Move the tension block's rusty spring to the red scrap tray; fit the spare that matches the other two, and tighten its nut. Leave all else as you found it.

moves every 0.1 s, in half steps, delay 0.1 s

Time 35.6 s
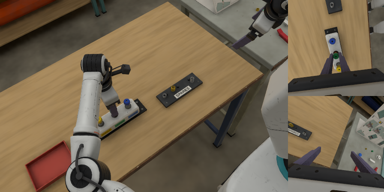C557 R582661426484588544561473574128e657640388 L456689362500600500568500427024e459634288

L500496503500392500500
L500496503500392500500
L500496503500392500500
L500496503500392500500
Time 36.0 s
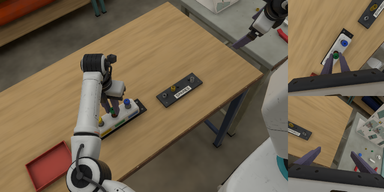C557 R582661426484588544561473574128e657640388 L456689362500600499600500499024e459635289

L500496503501392502500
L500496503501390502500
L500496503501390502500
L498496501501392502500
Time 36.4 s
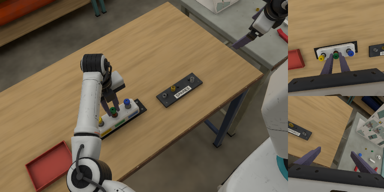C557 R582661426484588544561473574128e657640388 L456689362500600500576500565024e459635289

L498496501501392502500
L498496501500392500500
L498496501500392500500e503508503
L498496501501392502500
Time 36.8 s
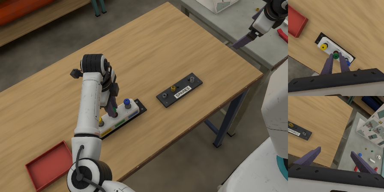C557 R582661426484588544561473574128e657640388 L456689362501600500505500600024e459636288

L498496501498392501500
L498496501498390501500
L498496501500390500500
L498496501500400500500
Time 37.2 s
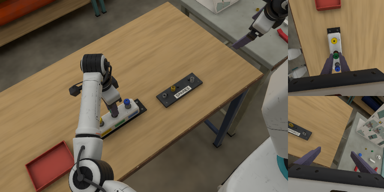C557 R582661426484588544561473574128e657640388 L456689362500600500431500572024e459638289

L498496501500438500500
L498498501500476500500
hold
hold
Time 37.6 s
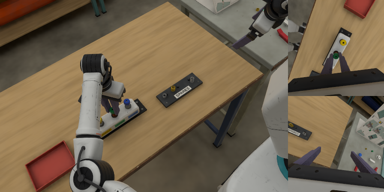C557 R582661426484588544561473574128e657640388 L456689362500600500405500531023e459638289

L498498501500502500514
L498498501500502500509
hold
hold
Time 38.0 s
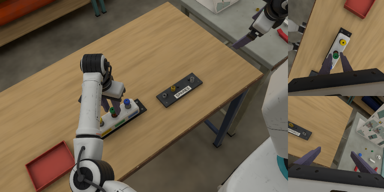C557 R582661426484588544561473574128e657640388 L456689363500600500405500531034e459638289

L502500499
hold
L502500499500508500500
L500502500500546500500
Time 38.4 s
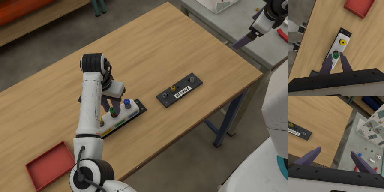C557 R582661426484588544561473574128e657640388 L456688362500600500405500532032e459638289

L500502500500586500500
L500500500500604500500
L500500500500608500500
L500500500501608502500
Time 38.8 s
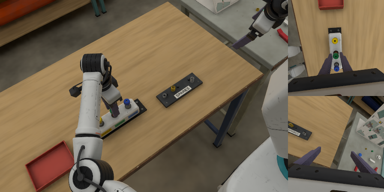C557 R582661426484588544561473574128e657640388 L456689362500600500442500582032e459637289

L500500500501608502500
L500500500500608500500
L500500500500608500500
L500500500500608500500
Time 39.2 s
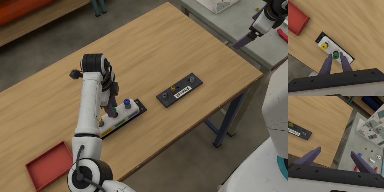C557 R582661426484588544561473574128e657640388 L456689362500600500520500598032e459636289

L500500500500608500500
L500500500500608500500
L500500500500608500500
L500500500500608500500
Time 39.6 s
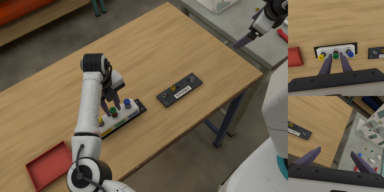C557 R582661426484588544561473574128e657640388 L456689362500600500585500553032e459635289

L500500500500608500500
L500500500500610500500
L500500500500610500500
L500500500500608500500
